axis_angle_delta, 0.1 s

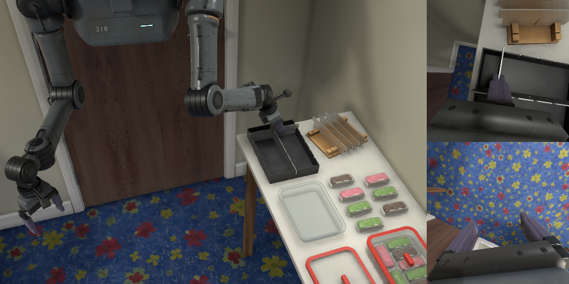R 441 -296 150, 7 11 -99, 73 -68 -2, 94. L 36 523 55, -7 43 -90, 99 16 0, 1. Base. Camera 1463 115 1429, -71 7 -70, 11 99 -1

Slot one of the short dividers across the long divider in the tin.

right position: 0.0 0.0 0.0
left position: 0.0 0.0 -0.7; rotation: 0.47 -0.58 -0.66 0.1; gripper: 0.0
base: 0.0 0.0 0.0
